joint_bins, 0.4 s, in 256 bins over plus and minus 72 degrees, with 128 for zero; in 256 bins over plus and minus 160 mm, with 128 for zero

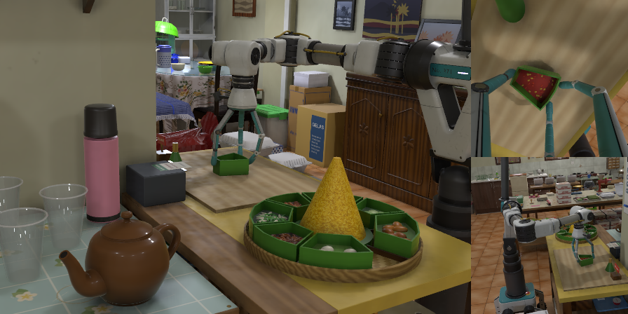R joints 108 83 -99 109 -89 91 28, 448 -406 47, 0 -1 -100, -100 5 0, 83, tips 0 -85 200, 26 15 200, -25 14 200. Torso joints 242. Base. Camera 1340 880 463, -54 -80 -25, -83 56 3

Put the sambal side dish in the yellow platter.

128 128 128 128 128 128 128 87 128 133 128 125 125 127 132 126 127 128 128 128 128
